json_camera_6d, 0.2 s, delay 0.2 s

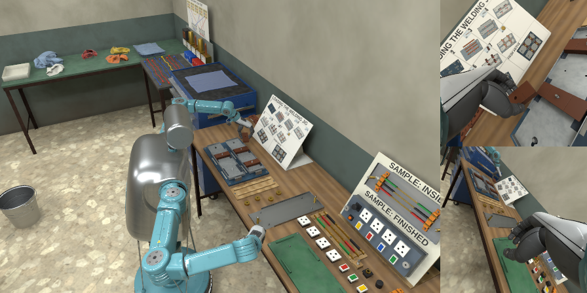R 137 367 1223, 15 65 74, 42 -72 55, 22, tips 15 29 124, 22 65 125, 4 65 125. L 156 -60 2010, 4 82 58, -100 6 -2, 30, tips 15 -24 124, 22 -68 125, 5 -69 125. Base. Camera 1198, -4 -82 -57
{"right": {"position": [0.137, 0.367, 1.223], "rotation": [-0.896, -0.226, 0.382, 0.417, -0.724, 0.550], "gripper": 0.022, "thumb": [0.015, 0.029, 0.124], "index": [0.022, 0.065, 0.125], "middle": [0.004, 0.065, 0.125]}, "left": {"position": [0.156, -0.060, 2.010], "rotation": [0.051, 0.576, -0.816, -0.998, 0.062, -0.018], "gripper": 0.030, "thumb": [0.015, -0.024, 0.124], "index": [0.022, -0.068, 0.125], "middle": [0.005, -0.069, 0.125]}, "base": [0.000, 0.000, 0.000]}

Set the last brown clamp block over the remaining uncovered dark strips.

{"right": {"position": [0.137, 0.367, 1.223], "rotation": [-0.896, -0.226, 0.382, 0.417, -0.724, 0.550], "gripper": 0.022, "thumb": [0.015, 0.029, 0.124], "index": [0.022, 0.066, 0.125], "middle": [0.004, 0.065, 0.125]}, "left": {"position": [0.116, -0.007, 1.914], "rotation": [-0.461, 0.523, -0.717, -0.887, -0.239, 0.396], "gripper": 0.015, "thumb": [0.019, -0.060, 0.110], "index": [0.020, -0.043, 0.116], "middle": [0.005, -0.056, 0.120]}, "base": [0.000, 0.000, 0.000]}
